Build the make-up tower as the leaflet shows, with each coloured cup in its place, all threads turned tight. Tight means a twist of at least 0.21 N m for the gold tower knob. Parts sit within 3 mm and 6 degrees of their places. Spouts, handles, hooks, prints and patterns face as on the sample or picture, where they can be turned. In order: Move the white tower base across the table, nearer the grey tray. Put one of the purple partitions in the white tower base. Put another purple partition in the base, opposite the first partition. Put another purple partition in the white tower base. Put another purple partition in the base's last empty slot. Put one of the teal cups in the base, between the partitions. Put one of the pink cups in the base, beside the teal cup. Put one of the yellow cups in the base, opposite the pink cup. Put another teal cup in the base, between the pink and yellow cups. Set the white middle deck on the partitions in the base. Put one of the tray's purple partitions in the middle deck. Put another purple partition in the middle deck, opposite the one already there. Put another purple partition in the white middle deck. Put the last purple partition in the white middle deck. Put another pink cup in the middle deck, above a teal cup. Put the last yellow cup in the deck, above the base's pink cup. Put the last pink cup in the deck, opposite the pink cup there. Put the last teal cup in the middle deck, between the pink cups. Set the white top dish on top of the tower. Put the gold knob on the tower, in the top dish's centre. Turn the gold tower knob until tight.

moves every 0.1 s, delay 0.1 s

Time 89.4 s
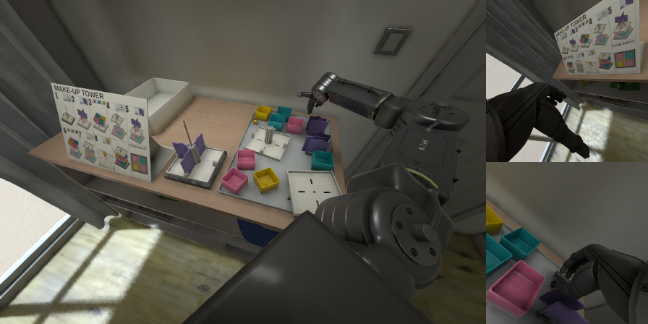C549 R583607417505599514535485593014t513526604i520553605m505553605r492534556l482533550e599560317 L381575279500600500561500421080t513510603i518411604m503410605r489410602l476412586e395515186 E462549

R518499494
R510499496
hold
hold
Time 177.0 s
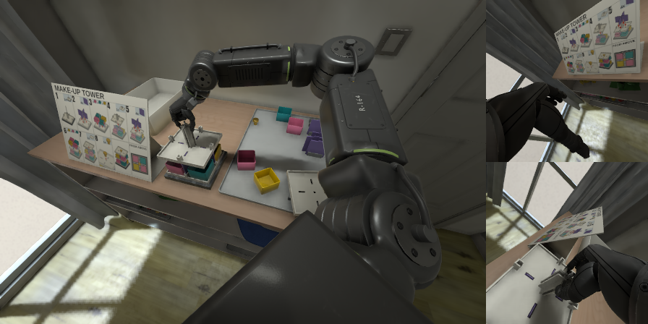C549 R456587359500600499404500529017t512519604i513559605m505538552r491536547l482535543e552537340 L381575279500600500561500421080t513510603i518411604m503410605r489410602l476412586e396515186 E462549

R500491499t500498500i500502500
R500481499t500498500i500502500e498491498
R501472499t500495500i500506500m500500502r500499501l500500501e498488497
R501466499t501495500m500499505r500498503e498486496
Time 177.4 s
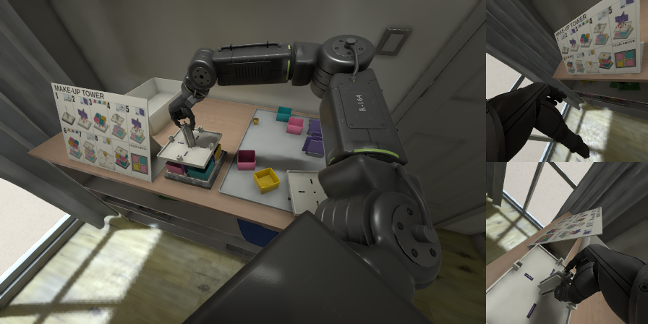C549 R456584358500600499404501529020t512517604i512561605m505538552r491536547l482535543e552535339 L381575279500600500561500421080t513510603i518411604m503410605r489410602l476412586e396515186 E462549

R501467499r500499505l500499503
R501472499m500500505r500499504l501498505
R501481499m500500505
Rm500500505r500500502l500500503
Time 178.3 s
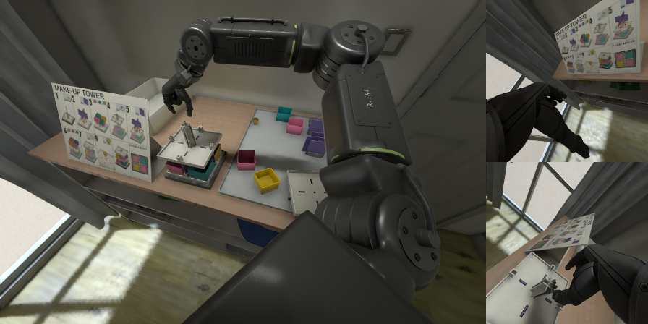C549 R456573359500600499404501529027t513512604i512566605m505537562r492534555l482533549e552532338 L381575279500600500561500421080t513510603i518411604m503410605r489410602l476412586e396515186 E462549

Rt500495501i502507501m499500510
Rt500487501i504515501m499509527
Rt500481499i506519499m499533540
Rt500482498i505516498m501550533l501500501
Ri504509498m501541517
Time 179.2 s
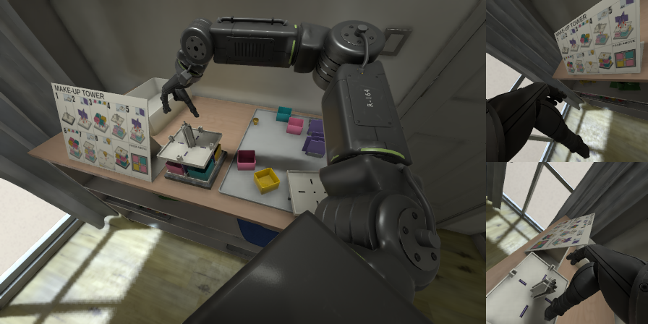C549 R456573359500600499404501529081t512489603i520589604m505588605r492534555l482533550e552532338 L381575279500600500561500421080t513510603i518411604m503410605r489410602l476412586e396515186 E462549

R513503505500504500500t500511501i500489501m500488500
R526507510500508501500t500513501i500487501m500488500
R540512517500511502500t500513500i500488500m500488500
R551517523500514502500t500512500i500489500m500488500e544515493
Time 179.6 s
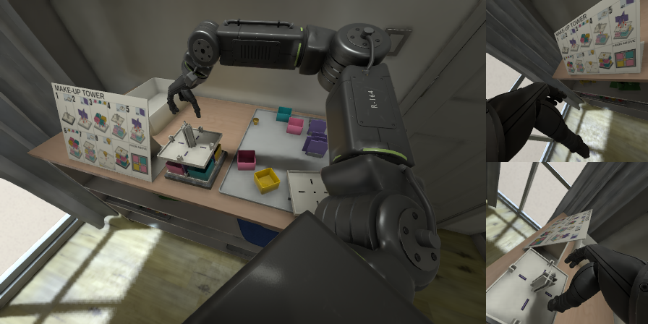C549 R463575362499600499406500535061t513502604i520576606m505575605r492534555l482533550e558534338 L381575279500600500561500421080t513510603i518411604m503410605r489410602l476412586e396515186 E462549

R558520527500516503500t500513500i500489500m500488500e548518490
R560522528500517503500t500513500i500489500m500488500
R561523528500518502500t500512500i500488500m500488500
R561522528501518502500t500510500i500487500m500489500
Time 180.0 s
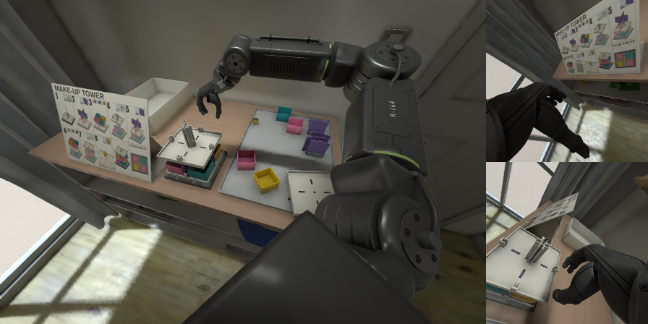C549 R481582371496600499415497552032t512517604i520562606m505560605r492534555l482533550e573540334 L381575279500600500561500421080t513510603i518411604m503410605r489410602l476412586e395515186 E462549

R561522528501519502500t500509500i500494500m500495500
R562521528502520502500t500503500i500494500m500496500
R562521527502521501500t500503500
R563520526502522501500t500501499i500497499m500498499
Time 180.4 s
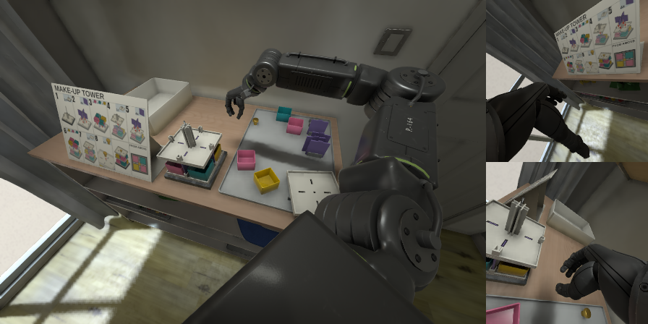C549 R500589380493600502428494569017t512524605i520553606m505554606r492534555l482533550e587549328 L381575279500600500561500421080t513510603i518411604m503410605r489410602l476412586e395515186 E462549

R563519525502522501500t501507498i499495498m500495498r500500499l500500499
R564518524502523501500t500501500i500499500m500499500r500500501l500499500
R565517523502523500500t501505499i500498499m500497499r500500499l500500499
R565516523502524500500t501509498i500496499m500496499r500500498l500500498
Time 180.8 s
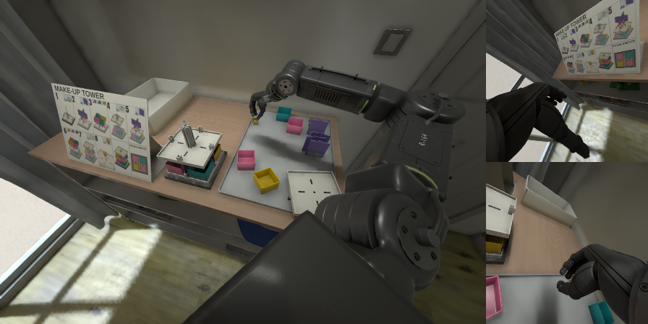C549 R521595389493600505448492585011t513527604i520551605m505551605r492534555l482533550e596556320 L381575279500600500561500421080t513510603i518411604m503410605r489410602l476412586e395515186 E462549

R565515522502524500500t500499501i500502501m500502501r500500501l500500501
R566514521502524499500i500503501r500500501l500500501e515516480
R566512520503525499500e514515481
R567511519503525499500e511515484
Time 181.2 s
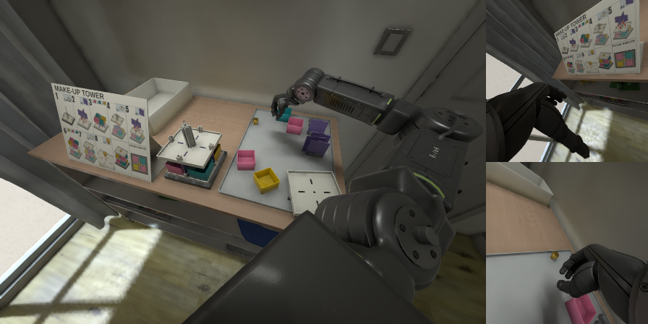C549 R542600396495599509472490595012t513527604i520552605m505552605r492534555l482533550e602561313 L381575279500600500561500421080t513510603i518411604m503410605r489410602l476412586e395515186 E462549

R567511518502525499500
R567511517502524499500
R567510516502524499500
R566509515502524498500
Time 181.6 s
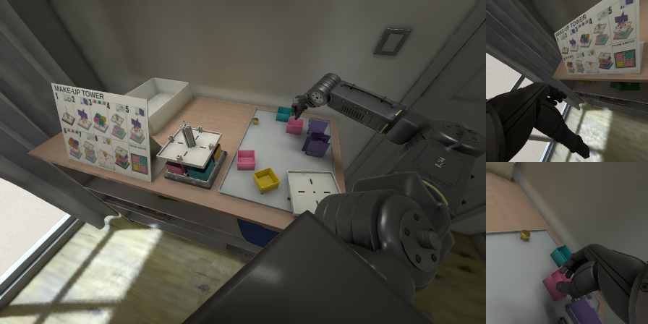C549 R564604402498599512499488599014t513526605i520552605m505553606r492534555l482533550e605565309 L381575279500600500561500421080t513510603i518411604m503410605r489410602l476412586e395515186 E462549

R564507513502523498500
R557506511501520499500e501503498
R548504508501517499500e500505499
R536503506501513499500e500502499
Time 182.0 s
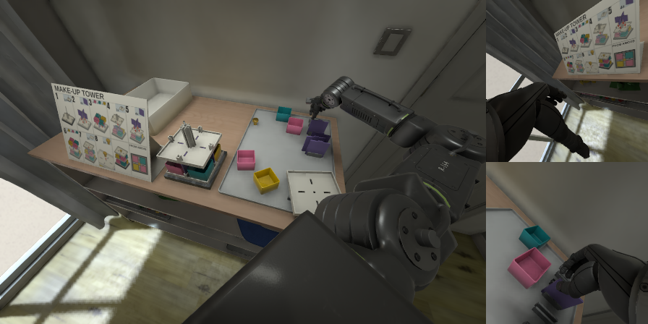C549 R583607406502599513522487597014t513526605i520552605m505553606r492534555l482533550e605566307 L381575279500600500561500421080t513510603i518411604m503410605r489410602l476412586e395515186 E462549

R527502504501510499500e500500499
R518501502501506499500e500499500
Re500499500
hold
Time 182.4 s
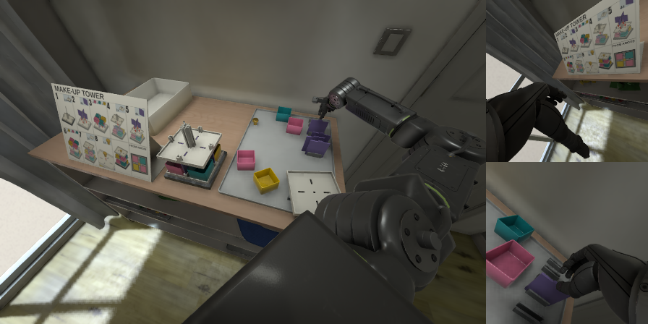C549 R591608407504599514530486594014t513526605i520552605m505553606r492534555l482533550e605566307 L381575279500600500561500421080t513510603i518411604m503410605r489410602l476412586e395515186 E462549

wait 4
R499498499
R498498498
hold
hold
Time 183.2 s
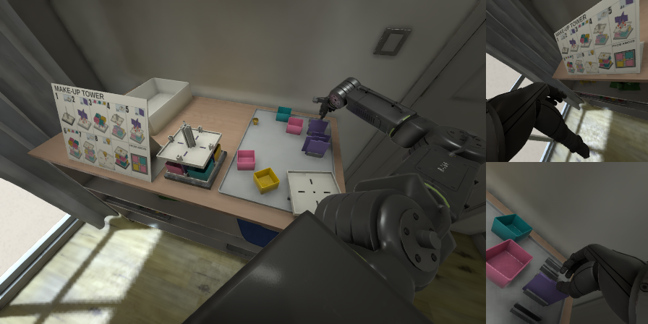C549 R591607408504599514530486594014t513526605i520552605m505553606r492534555l482533550e605566307 L381575279500600500561500421080t513510603i518411604m503410605r489410602l476412586e395515186 E462549

hold
R500499499
hold
R500500499
R500504499
R501510498500501500500
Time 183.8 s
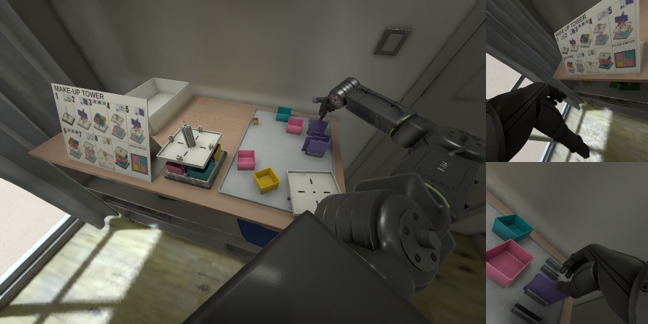C549 R591608407504599514530486594014t513526605i520552605m505553606r492534555l482533550e605566307 L381575279500600500561500421080t513510603i518411604m503410605r489410602l476412586e395515186 E462549

R501514498
R501516498
R501516498
R501515499
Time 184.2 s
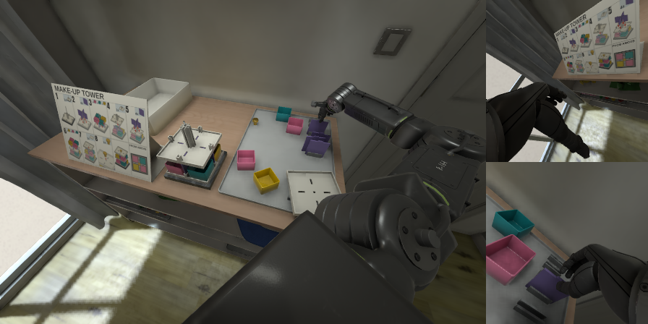C549 R591613407504599514531486594014t513526605i520552605m505553606r492534555l482533550e605566307 L381575279500600500561500421080t513510603i518411604m503410605r489410602l476412586e395515186 E462549

R500511499
R500505499
hold
hold
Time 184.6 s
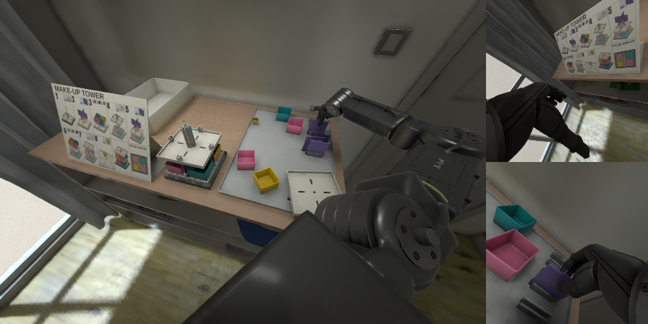C549 R591616407504599514531486594014t513526605i520552605m505553606r492534555l482533550e605566308 L381575279500600500561500421080t513510603i518411604m503410605r489410602l476412586e395515186 E462549

Rt500504500i500498500m500497500
R500500499t500506500i500496500m500494500
Rt500506500i500496500
R500501499t500506500i500495500m500494500
R500500498t500505500i500495500m500494500
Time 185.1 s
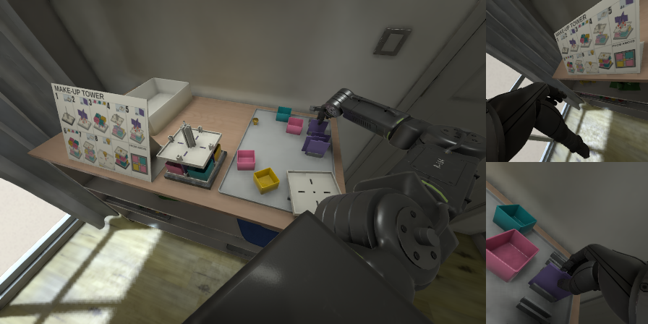C549 R591616407504599514531486594003t513532605i520548605m505547606r492534555l482533550e605566308 L381575279500600500561500421080t513510603i518411604m503410605r489410602l476412586e395515186 E462549

R500497498t500501499i500495500m500499499
R500489498t500502499m500498499
R500480499t502521491i498492496m499490494r500500499l500500499
R499470499t505537479i496485492m499482490r500500497l500500498e501503497
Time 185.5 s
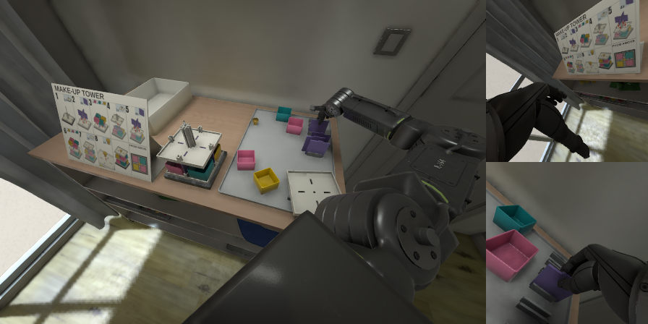C549 R591614407504599514531486594000t513532605i520545606m505545606r492534555l482533550e605566307 L381575279500600500561500421080t513510603i518411604m503410605r489410602l476412586e395515186 E462549

R497464498501498500500t508545466i495479487m498477484l501500498
R488458496501492500500t508543467l501500498
R477456493501486500500r500500498l501501498
R462456490501480500500t508542469i494478487r500500498
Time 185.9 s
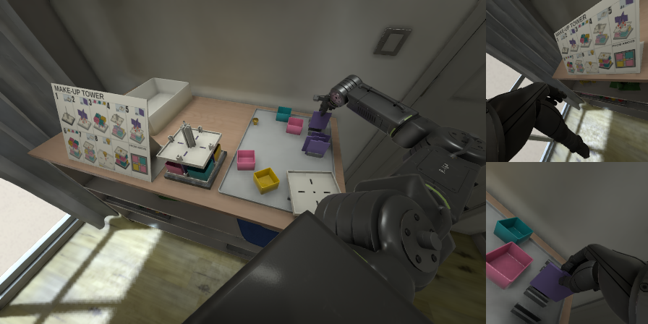C549 R588602407503599515525485596000t513536604i520546605m505545606r492534552l482533547e606566306 L381575279500600500561500421080t513510603i518411604m503410605r489410602l476412586e395515186 E462549

R451459488501477501500r500500498l500500498
R442464486502475501500
R437469485502475501500t507541469r500500498l500500498
R434474483501475501500e494495510
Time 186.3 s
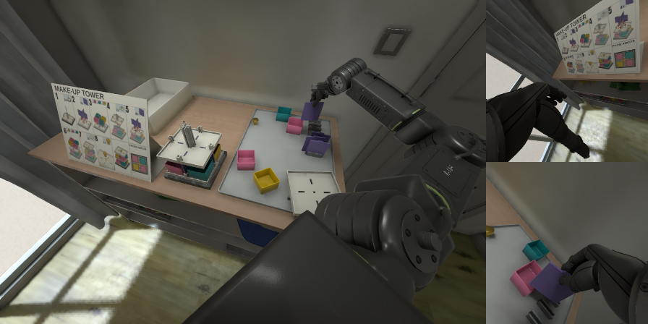C549 R571590403499599517499483599000t513536604i520545605m505545606r492534550l482533545e606565307 L381575279500600500561500421080t513510603i518411604m503410605r489410602l476412586e395515186 E462549

R432478482500475501500e492493513
R431480481500475502500i494477486r500501498l500501498e491490515
R431482481500475502500e489488516
R431484480500474502500
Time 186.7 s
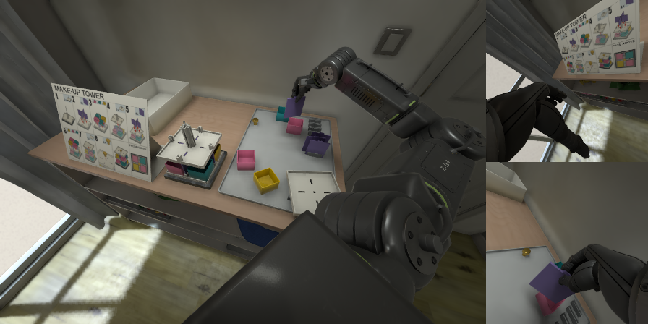C549 R549583398493598516473483595000t513536604i520545605m505545606r492534548l482534543e603563311 L381575279500600500561500421080t513510603i518411604m503410605r489410602l476412586e395515186 E462549

R431485480500474501500
R430485479499474501500
R430485479499475501500r500501499
R430485478499475501500
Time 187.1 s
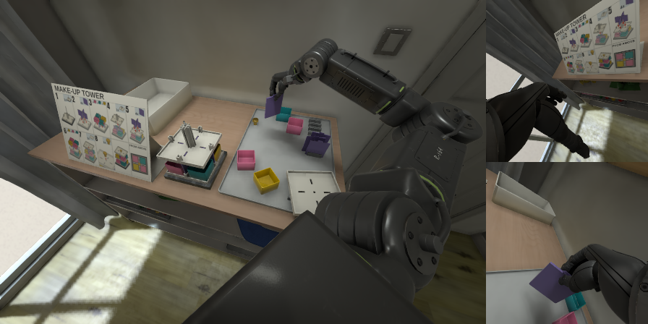C549 R527578392489599513447483583000t513536604i520545605m505545606r492535547l482535543e598557318 L381575279500600500561500421080t513510603i518411604m503410605r489410602l476412586e395515186 E462549

R431485477499475501500
R432484477499474501500
R432482476499474501500e467472524
R432481476499475500500
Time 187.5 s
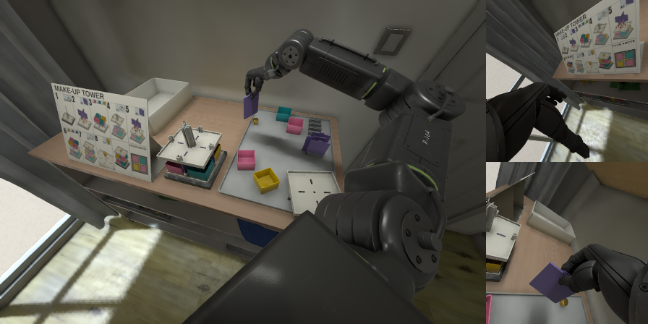C549 R505574385485599508426484565000t513536604i520545605m505545606r492536547l482535543e589549325 L381575279500600500561500421080t513510603i518411604m503410605r489410602l476412586e395515186 E462549

R432480476499476500500
R433479476499476500500
R433479477499477500500
R436480478500479500500
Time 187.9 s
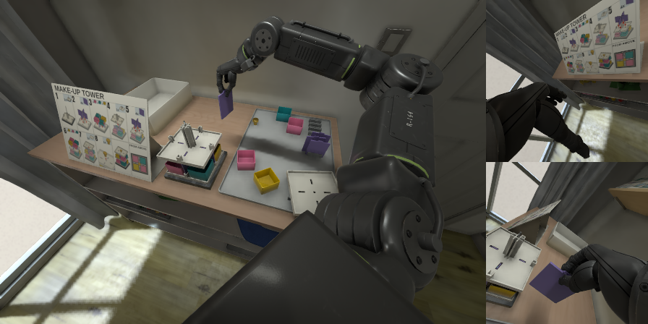C549 R483567378485599503411485543000t513536604i520545605m505545606r492536547l482535543e576541333 L381575279500600500561500421080t513510603i518411604m503410605r489410602l476412586e395515186 E462549

R439483479500481501500e451481515
R448487482500485501500
R458490486500488501500
R470493490500492501500
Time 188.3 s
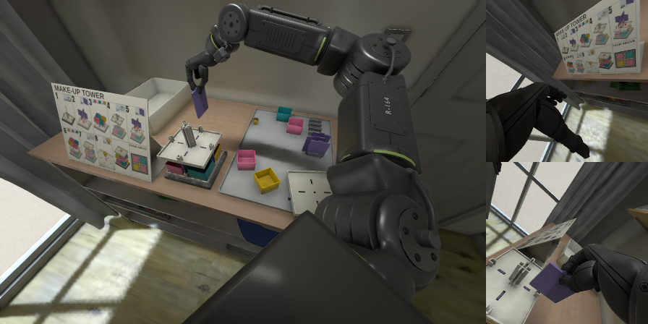C549 R465562372484599500405485526000t513536604i520545605m505545606r492536547l482535543e562535337 L381575279500600500561500421080t513510603i518411604m503410605r489410602l476412586e396515186 E462549

R479496493500495501500
R488498495
hold
hold
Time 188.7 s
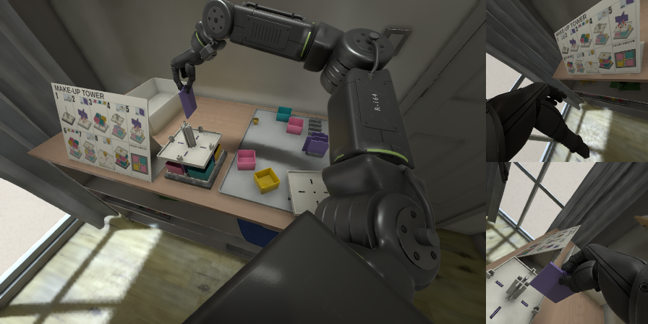C549 R460562370484599499404484522000t513536604i520545605m505545606r492536547l482535543e557535338 L381575279500600500561500421080t513510603i518411604m503410605r489410602l476412586e396515186 E462549

R500499499
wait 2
R501501499501501500500
R501503498501502501500
R502505498501503501500
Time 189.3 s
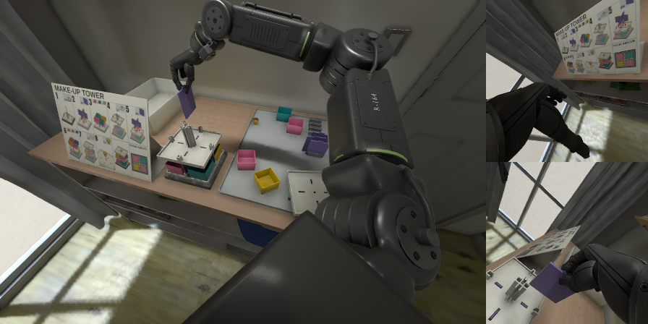C549 R459562370484599499404484522000t513536604i520545605m505545606r492536547l482535543e557535338 L381575279500600500561500421080t513510603i518411604m503410605r489410602l476412586e396515186 E462549

R502505497501503501500
R502506498500503501500
R501506498
R501507499
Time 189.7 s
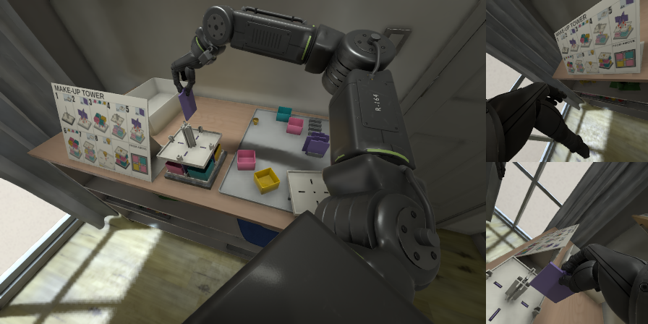C549 R460564370483598501405483525000t513536604i520545605m505545606r492536547l482535543e558535338 L381575279500600500561500421080t513510603i518411604m503410605r489410602l476412586e396515186 E462549

R501508499
R501508499
R501507499t507541470i494476485r499501500
R500505499
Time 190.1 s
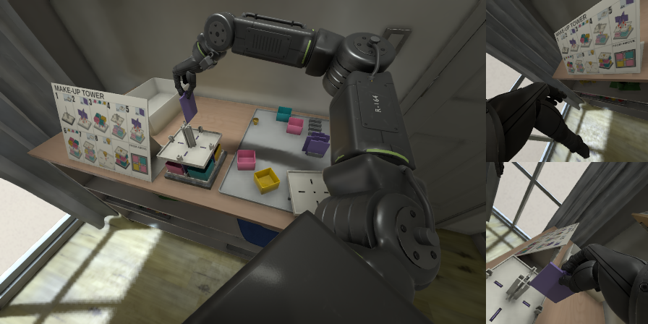C549 R460566370482598500405483526000t513536604i520545605m505545606r492536547l482535543e559536338 L381575279500600500561500421080t513510603i518411604m503410605r489410602l476412586e396515186 E462549

hold
hold
R501499499
hold
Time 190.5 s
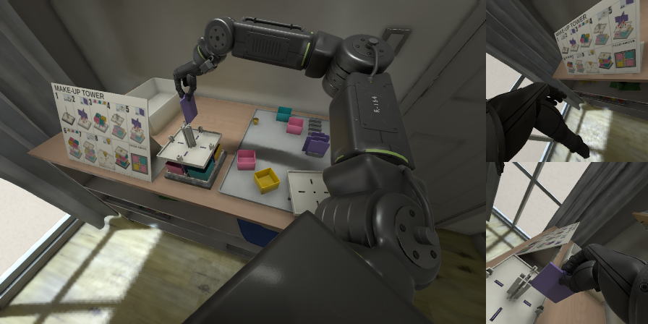C549 R460567370482598500405483526000t513535604i520545605m505545606r491536547l482535543e559537338 L381575279500600500561500421080t513510603i518411604m503410605r489410602l476412586e396515186 E462549

hold
hold
hold
R502500499
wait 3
R500507498
R500514497500499499500
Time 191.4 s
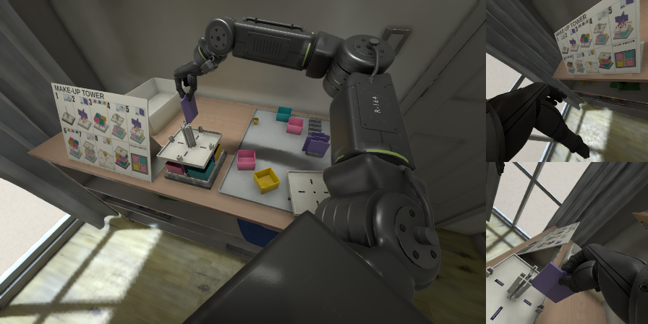C549 R460568370482598500405483526000t513535604i520545605m505545606r491536547l482535543e559537338 L381575279500600500561500421080t513510603i518411604m503410605r489410602l476412586e396515186 E462549

R500521496e500504501
R500523497
R500523497
R500521498
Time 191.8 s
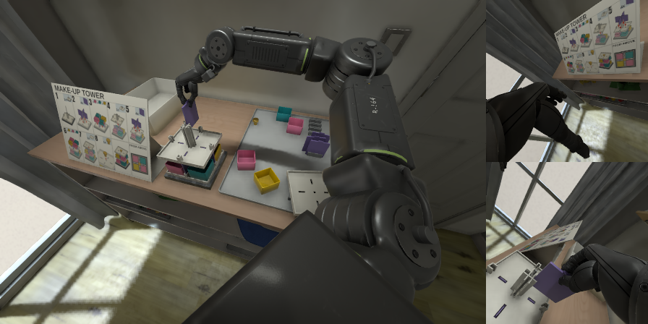C549 R460574369483599500405484525000t513535604i520545605m505545606r491536547l482535543e559539339 L381575279500600500561500421080t513510603i518411604m503410605r489410602l476412586e396515186 E462549

R501517498
R501512499
R501509499
R501507499
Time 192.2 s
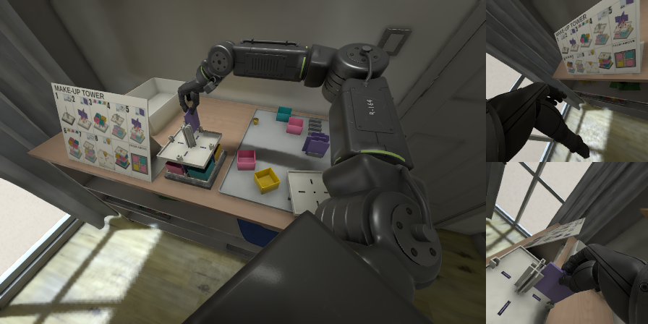C549 R460580369483599500405484525000t513535604i520545605m505545606r491536547l482535543e560540339 L381575279500600500561500421080t513510603i518411604m503410605r489410602l476412586e396515186 E462549

R500506499
R500506499
R501508499
R501511499
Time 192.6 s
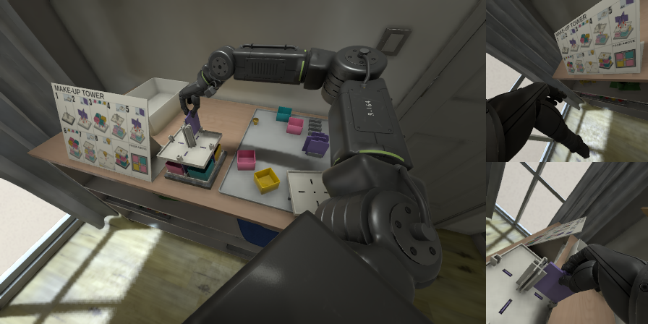C549 R459582369483599500405484525000t513535604i520545605m505545606r491536547l482535543e560541339 L381575279500600500561500421080t513510603i518411604m503410605r489410602l476412586e396515186 E462549

R501513499
R501513500
hold
R501504499
